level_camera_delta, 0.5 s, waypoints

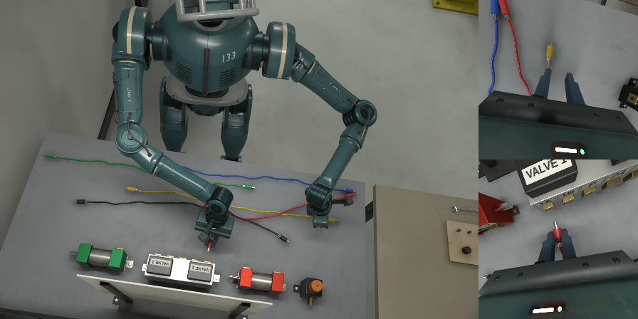R 37 1266 301, -9 93 -35, -97 -1 24, 13. L 417 1269 388, 34 94 -5, -15 0 -99, 27. Base. Camera 1343, 9 90 42, 99 -10 0

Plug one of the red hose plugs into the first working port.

R504523494500487500487 L500500500 B500500500
